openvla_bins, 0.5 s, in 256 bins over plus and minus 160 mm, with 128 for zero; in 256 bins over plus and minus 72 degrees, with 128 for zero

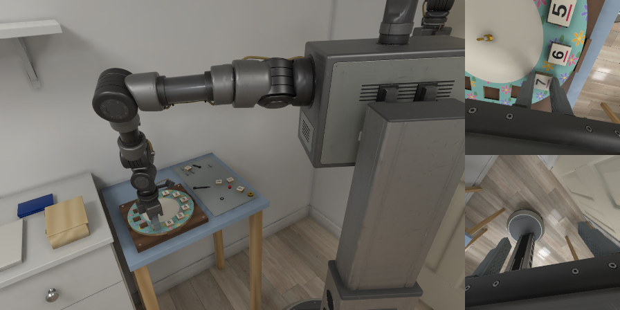R 712 -346 1068, 4 86 50, 100 -5 0, 110. L -273 246 1014, 4 86 51, 51 42 -75, 25. Camera 755, -4 -86 -50

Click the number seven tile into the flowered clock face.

128 128 128 128 128 128 255 129 128 128 128 128 128 92
